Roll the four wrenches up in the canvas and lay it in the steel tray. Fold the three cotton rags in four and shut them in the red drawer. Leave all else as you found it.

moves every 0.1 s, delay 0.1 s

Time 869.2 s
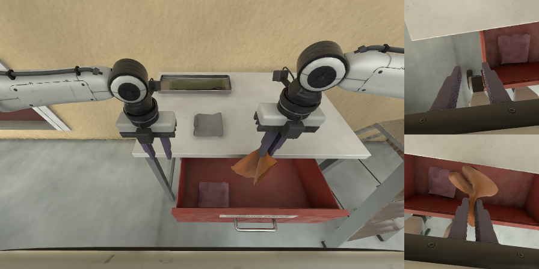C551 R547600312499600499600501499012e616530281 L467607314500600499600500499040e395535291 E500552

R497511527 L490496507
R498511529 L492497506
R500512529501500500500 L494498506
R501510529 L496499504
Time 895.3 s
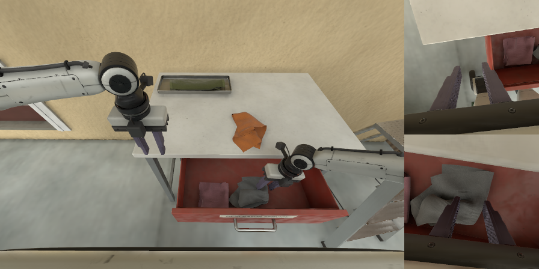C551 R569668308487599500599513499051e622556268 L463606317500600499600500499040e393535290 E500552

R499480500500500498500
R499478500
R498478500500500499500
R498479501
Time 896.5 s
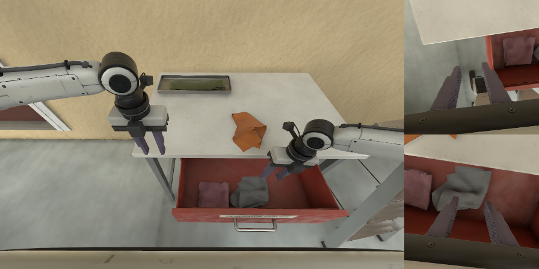C551 R566640310491600500600509499051e626544266 L463606317500600499600500499040e393534290 E500552

R499495500
hold
hold
R495504500501500499497
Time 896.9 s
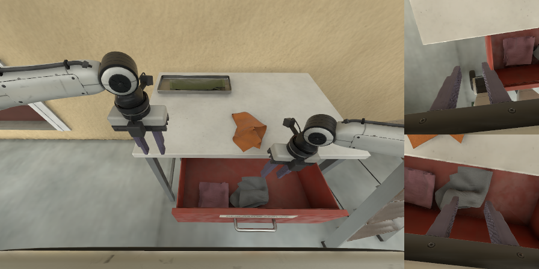C551 R565638310491600500600509499051e626544266 L463606317500600499600500499040e393534290 E500552

R489507500502500498495
R485511501502500497500
R483515502503500497500
R481518502504500497500
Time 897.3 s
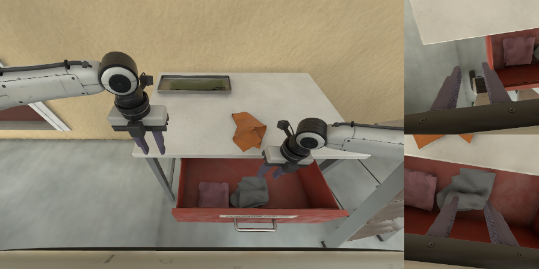C551 R561641310494600502600506499051e624546270 L463606317500600499600500499040e393534290 E500552

R481520502504500497494
R483521502503500497500
R486522502503500497500
R487523503502500498500
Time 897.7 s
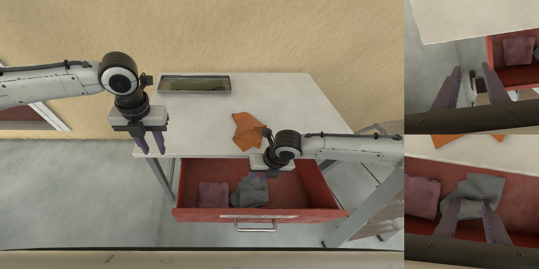C551 R553651311499600508600501499040e615554278 L463606317500600499600500499040e393534290 E500552

R488524504501500499500e483513511
R489525504501500499500e483512510
R491525505501500499497
R493525505501500499500
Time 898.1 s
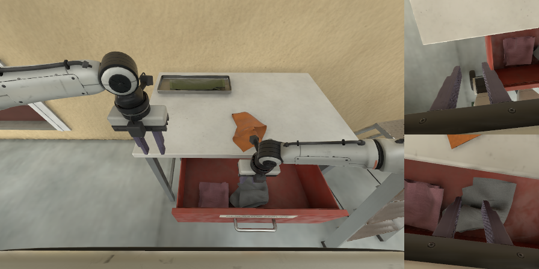C551 R548661313502600509600499499040e609558282 L463606317500600499600500499040e393534290 E500552

R494524505501500499500
R495519504
R498514503
R499507502
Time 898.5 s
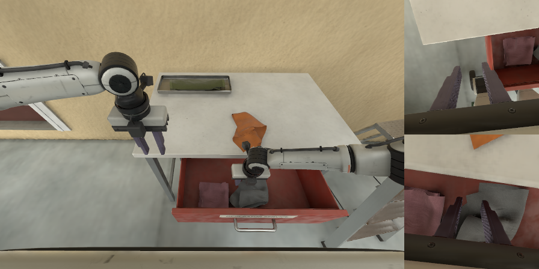C551 R545671315503599510600497499037e602565284 L463606317500600499600500499040e393534290 E500552

hold
hold
R501500500
hold
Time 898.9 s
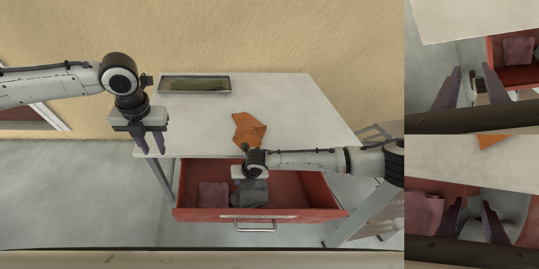C551 R545673315503599510600497499037e602566284 L463606317500600499600500499040e393534290 E500552

hold
R500501500500500499500
R500503501
R500505501
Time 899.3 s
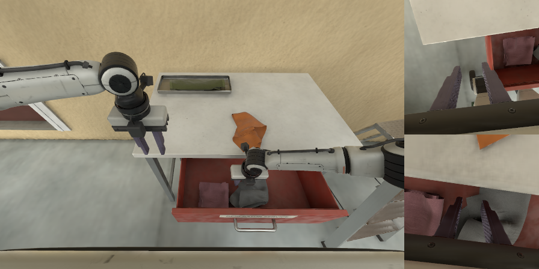C551 R545673315504599510600497499037e602566284 L463606317500600499600500499040e393534290 E500552

R501505501500500499500
R500506501
R500507501
R501507501500501499500
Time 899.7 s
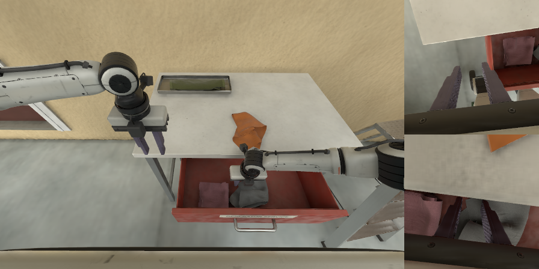C551 R545676316505599510600495499037e600567284 L463606317500600499600500499040e393534290 E500552

R501506501
R501505501500500499500
R500503501
hold
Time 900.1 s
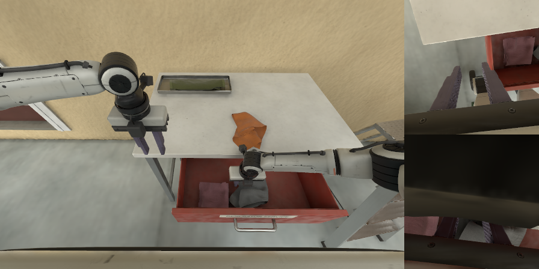C551 R546678316506599510600494498037e598569285 L463606317500600499600500499040e393535290 E500552

hold
R501503500500500498497
R501503500500500497495
R501503500500501496500
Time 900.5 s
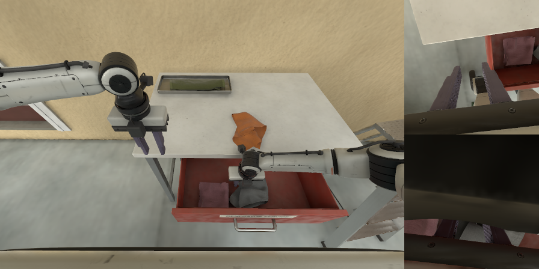C551 R546678316509599510600491498037e597569285 L463606317500600499600500499040e393535290 E500552

R502503500500501496500
R503503500501500496500
R505503500501500496490
R506504500500501497490
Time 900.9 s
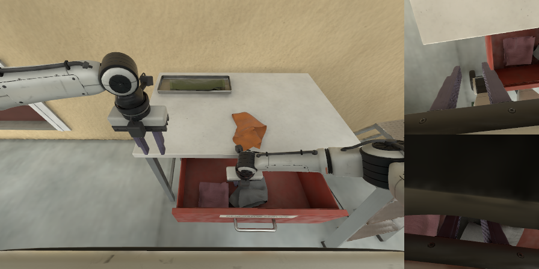C551 R546678316513599511599487498024e595569286 L463606317500600499600500499040e393535290 E500552

R506503500500501497497
R507503500
R508503500500500498492e499498502
hold
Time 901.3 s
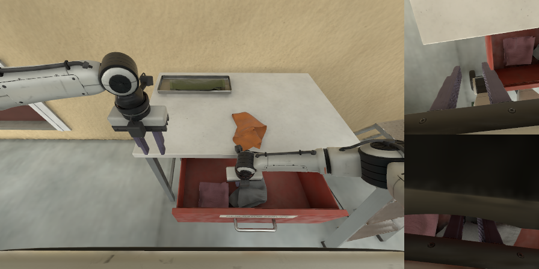C551 R547678316515598510599485498015e595569287 L463606317500600499600500499040e393535290 E500552

R504503500500500499496
R504502499
R504502499
hold
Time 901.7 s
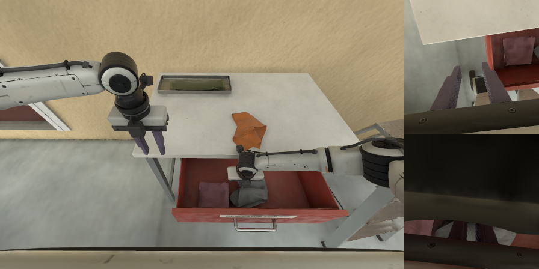C551 R548678316515598510599485498012e595568287 L463606317500600499600500499040e393534290 E500552

hold
hold
R503502499500500500496
R504502499500500500494
R503502499500500500494
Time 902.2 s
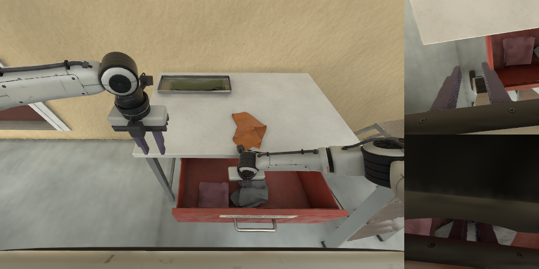C551 R549678316516598510599485498011e596568286 L463606317500600499600500499040e393534290 E500552

hold
hold
hold
hold
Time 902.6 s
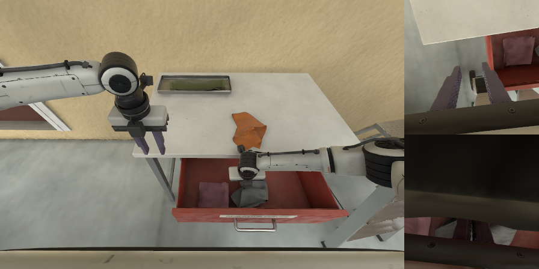C551 R549677316516598511599485498004e596568286 L463606317500600499600500499040e393534290 E500552

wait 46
R501498499500500501500
R501494498500500502500
R501489497500500503500
R500484496500499504500
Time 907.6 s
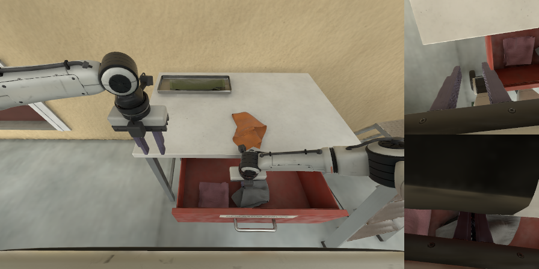C551 R550676316514598511599486498003e599567285 L463606317500600499600500499040e393534290 E500552

R501482496499499504500
R503482496499500503500
R504481495499500503500
R504481495499500503500
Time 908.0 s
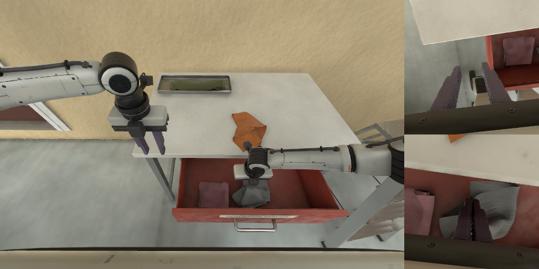C551 R550668314508599510600492498003e606562283 L463606317500600499600500499040e393534290 E500552

R504483495499500503500e512487496
R504484496
R503487496499500501500
R503491497499500501500
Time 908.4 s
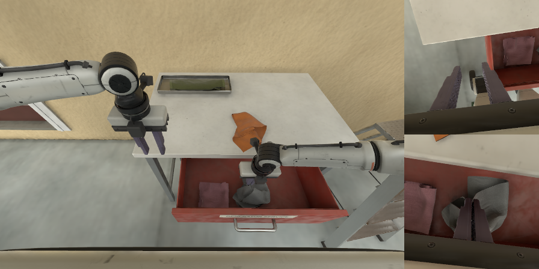C551 R552660312505599509600495499003e611557281 L463606317500600499600500499040e393534290 E500552

R502496499500500501500
hold
hold
hold
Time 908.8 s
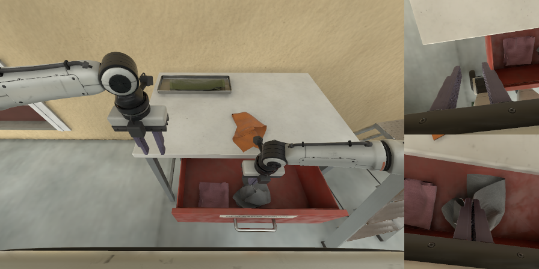C551 R553659311504600509600497499003e612556280 L463606317500600499600500499040e393534290 E500552

hold
hold
hold
hold
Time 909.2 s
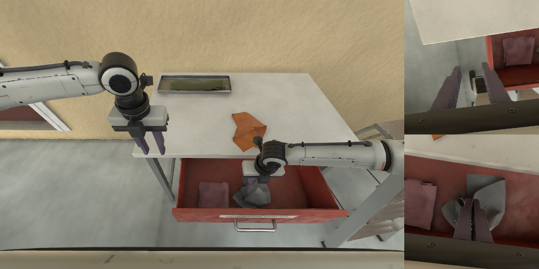C551 R553659311504600509600496499003e612556280 L463606317500600499600500499040e393534290 E500552

hold
R501493499499499501500 L500500500501501500500
R502486497499498502500 L500500500501502500500
R503479497499496502500 L500499500500503499500
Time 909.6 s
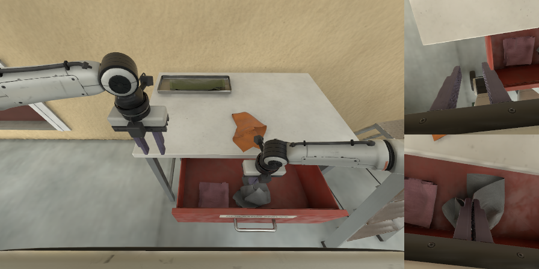C551 R553656311502600508600498500003e614555279 L463606317500600500600500497040e393534289 E500552

R504474496498495503500 L500499500500504499500
R503470495497495504500 L499499500500505499500
R503467496497495504500 L499499500500505499500
R503466496498495504500 L500499500500505499500
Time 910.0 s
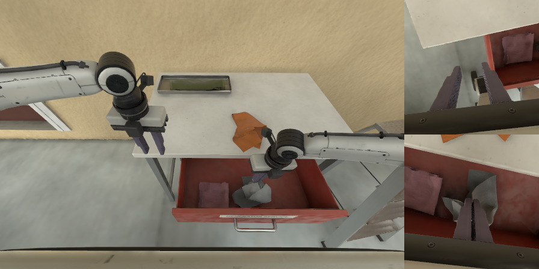C551 R555643309496600505600503508003e620548275 L463606317502600500600498491040e392535289 E500552

R502467496498495504500e510482491 L500499500500505499500
R501467497497495503500 L499498500500505499500
R500467498497494503500 L499498500500505499500
R499467499499493504500 L499498501501506499500
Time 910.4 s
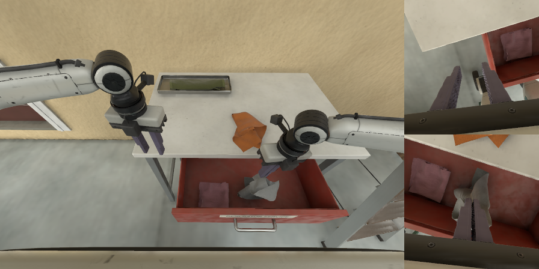C551 R555628307491600501598509516003e624541270 L462605317504600500598497483040e391535288 E500552

R499466500501491505500 L500498501501506498500
R498465501503490505500 L499498500501506498500
R497465501504490504500 L499499500501506498500
R496466501503490505500 L499499501502506497500
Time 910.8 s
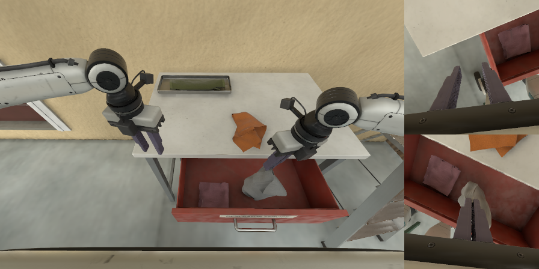C551 R554613308483599504594515530003e628536265 L462604318506600501596494474040e389535286 E500552

R496466501503489505500 L499498502502507497500
R495465501503489505500 L499497501501507498500
R495465502503490504500e503488494 L500498501501506498500
R495467502503490504500 L500498501501506497500
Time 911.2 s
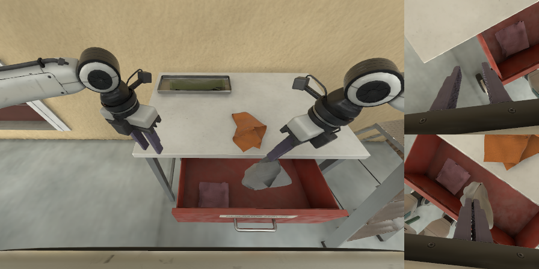C551 R552597308475597505587520546003e630532261 L462603318510599502593491464040e387535284 E500552

R494468502504490505500 L499498501502506497500
R494468501505490504500 L499498501502506498500
R494469501505490503500 L500497501502506498500
R492469503507489502500 L500497502502506497500
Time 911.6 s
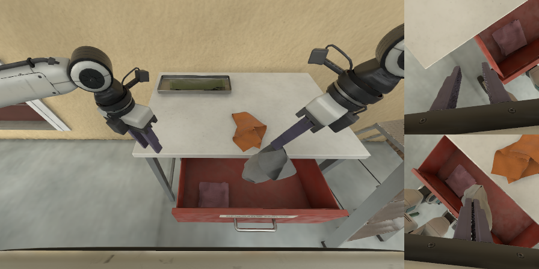C551 R550585309470595507579521558003e631529260 L462602319514599504589489456040e385535283 E500552

R490469504508489501500 L499498502503506497500
R488470503509490500500 L499497502503506497500
R487470503509490500500 L500497502503505498500
R486471504509490500500e495488507 L500497502503505498500
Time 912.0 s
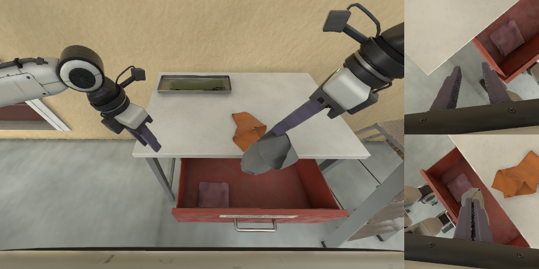C551 R546571310467593514568513572003e630526261 L461601319519598506584487448040e383536280 E500552

R485471505508490501500e495488507 L500497502503506497500
R483472504508490501500e494489508 L500497502502506497500
R483474504509490501500e493490508 L500497502502506497500
R483476505509489501500 L500497502503506497500
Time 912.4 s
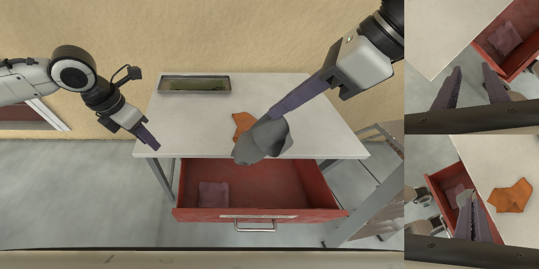C551 R538558312463591522554502584003e626520265 L461599320524597508578486439040e380536277 E500552

R483477505509489500500 L501497502503505497500
R482479506509490499500 L501497503503505497500
R481481508509491498500 L501496503504505497500
R480481511509492496500 L502496503504505497500
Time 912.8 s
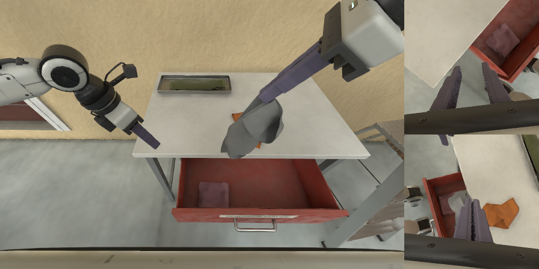C551 R530548315461588528540489591003e622516271 L462598321529595511572486432040e378536274 E500552

R480482514509492495500 L503496504504505496500
R479483517510491496500 L503496505504506496500
R478485519510491496500 L503496505505506496500
R479488520509491496500 L503496504504505496500
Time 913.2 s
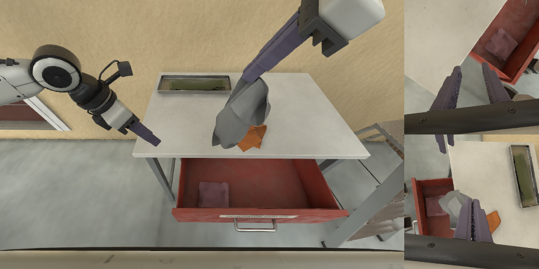C551 R521541322463586535527474593003e613510279 L463596323536592514565486425040e376537272 E500552

R481491522509492495500e483490512 L503495504504505496500
R484495524509494496500 L504495505504505496500
R486498526507495496500 L505495505505505496500
R489500528505496496500 L504495505505504497500
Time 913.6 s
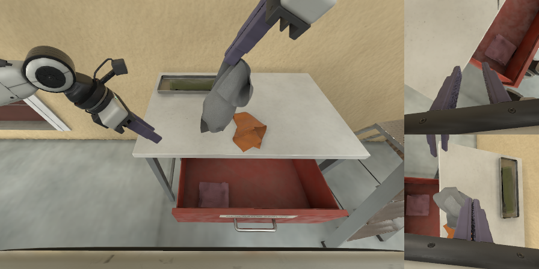C551 R514538333465584541515462591003e605507285 L465594325543589517559488420040e375538270 E500552

R491501528505497496500 L504495505504504497500
R494501524504498497500 L504496504503503498500
R496500519503498499500 L504497503502502498500
R498499510502499500500
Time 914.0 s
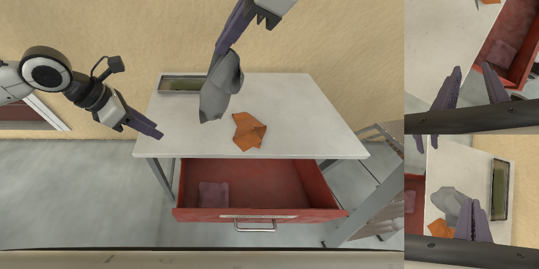C551 R511539343467584544509457590003e599507289 L467592327546586519554490417040e375538270 E500552

hold
R500500500
hold
hold
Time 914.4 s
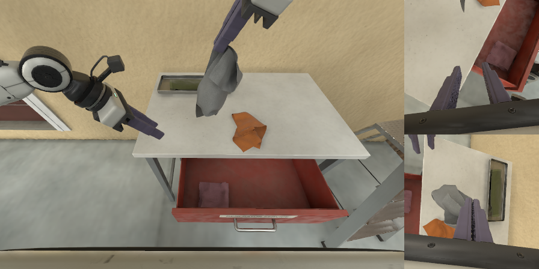C551 R511539344467583545509456589003e599508289 L467592327547586519554489417040e375538270 E500552

hold
hold
hold
hold
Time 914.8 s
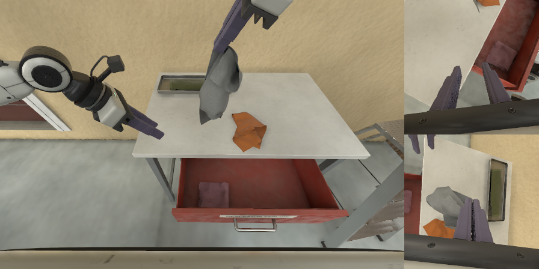C551 R511539344467583545509456589003e599508289 L467592327547586519554489417040e375538270 E500552

hold
hold
hold
hold
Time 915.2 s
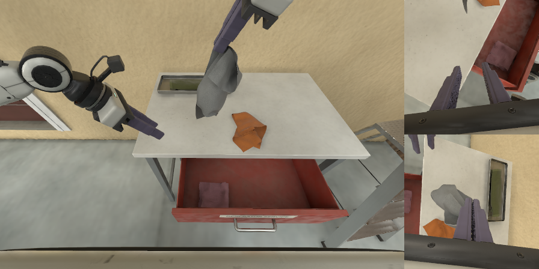C551 R511539344467583545509456589003e599508289 L467592327547586519554489417040e375538270 E500552

hold
hold
hold
hold
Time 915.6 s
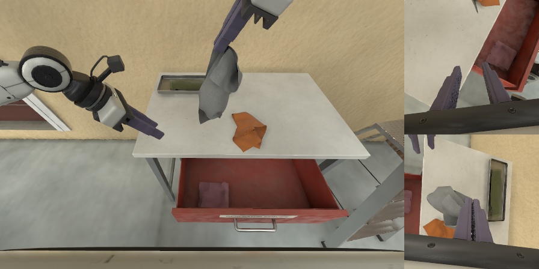C551 R511539344467583545509456589003e599508289 L467592327547586519554489417040e375538270 E500552

hold
hold
hold
hold
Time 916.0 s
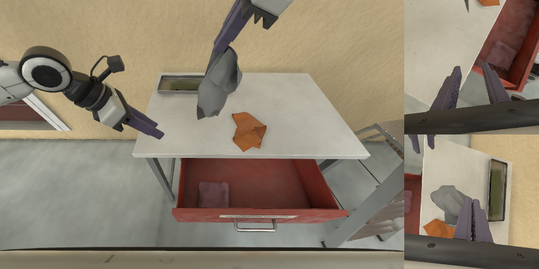C551 R511539344467583545509456589003e599508289 L467592327547586519554489417040e375538270 E500552

hold
hold
hold
hold
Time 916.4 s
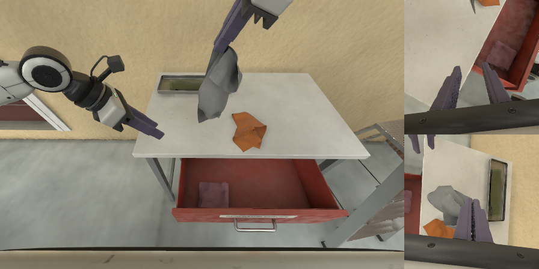C551 R511539344467583545509456589003e599508289 L467592327547586519554489417040e375538270 E500552

hold
hold
hold
hold
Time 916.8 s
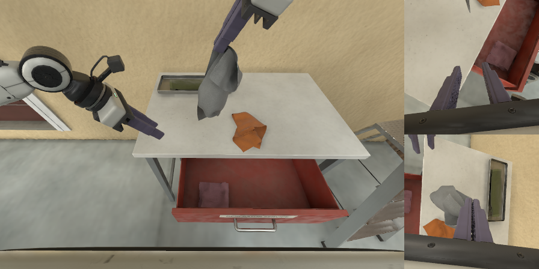C551 R511539344467583545509456589003e599508289 L467592327547586519554489417040e375538270 E500552

hold
hold
hold
L503500501502500498500
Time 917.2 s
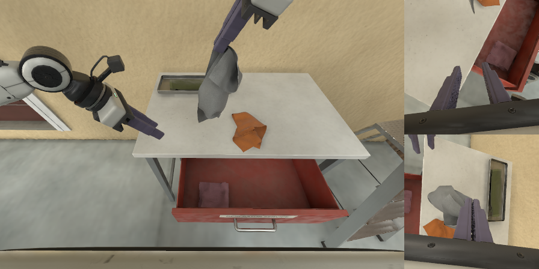C551 R511539344467583545509456589003e599508289 L467592327547586519554489417040e375538270 E500552

L507500503504501496500
L511499504505501494500
L514499505506501493500
L516499506507500491500
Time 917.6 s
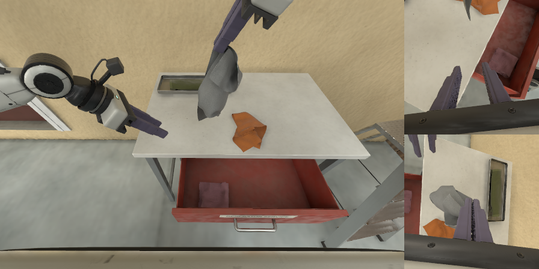C551 R511539344467583545509456589003e599508289 L471592329554580525552491415040e374540268 E500552

L516499507508500490497
L517498507508501490500e497504495
L517498507509501490500
L517498507509501490500
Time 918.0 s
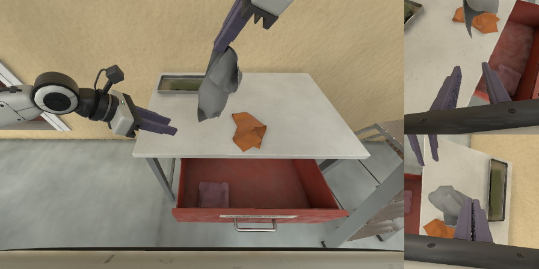C551 R511539344467583545509456589003e599508289 L479591332565568534550494414037e373543266 E500552

L517499506508500490500
L517498506508500490500
L517497506508501490500
L516497506508501491500
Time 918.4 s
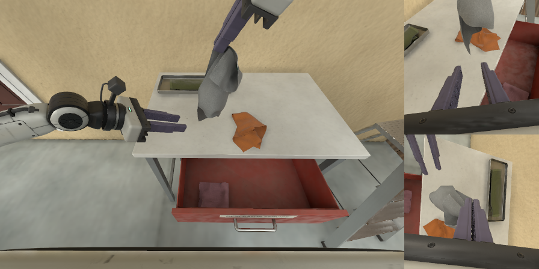C551 R511539344467583545509456589003e599508289 L486591335575553540549497413037e374547266 E500552

L514498505507500492500
L511499504506500493500
L508499503504500495500
L504499501502500497500
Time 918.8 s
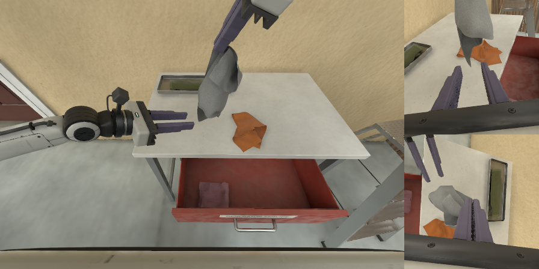C551 R511539344467583545509456589003e599508289 L491590336580542544548500412037e375551266 E500552

hold
hold
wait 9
L502502502500500500497
L504503504500500500495
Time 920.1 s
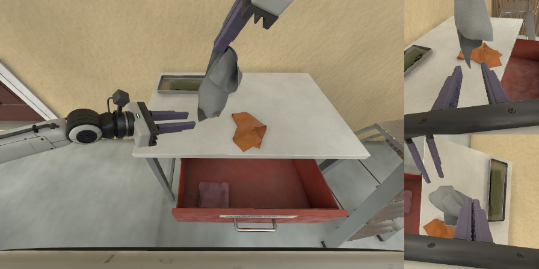C551 R511539344467583545509456589003e599508289 L492590337580540544548500412037e375552266 E500552

L505504506
L506504506500500500497
L508505506
L509505508
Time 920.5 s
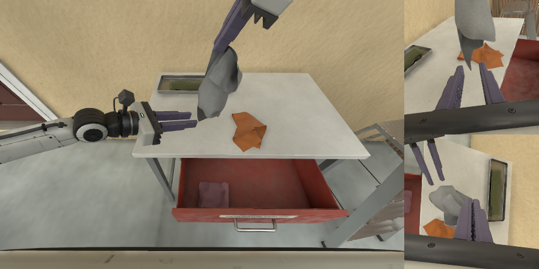C551 R511539344467583545509456589003e599508289 L494592339580540544548500412030e378554270 E500552

L509505507
L509505507500500500495
L509505507
L510505506
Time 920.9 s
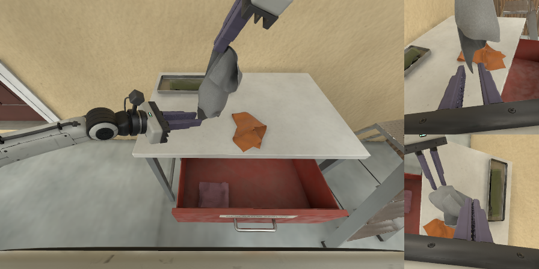C551 R511539344467583545509456589003e599508289 L498594342580540544548500412025e382557273 E500552

L509505506
L508504505500500500497
L507503504
L505503503
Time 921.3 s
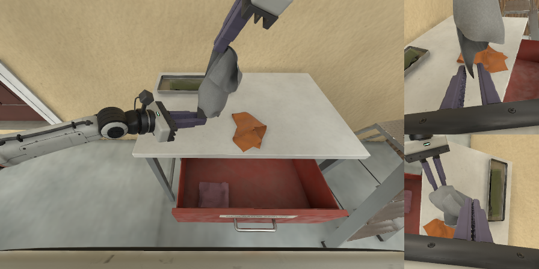C551 R511539344467583545509456589003e599508289 L502596344581540544548500412022e384559275 E500552

hold
L501500500
hold
hold
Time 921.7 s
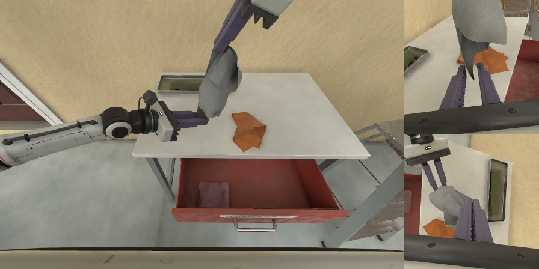C551 R511539344467583545509456589003e599508289 L503597345580540544548500412022e386560276 E500552

L500500500500500500492
hold
hold
hold
L500500500500500500494
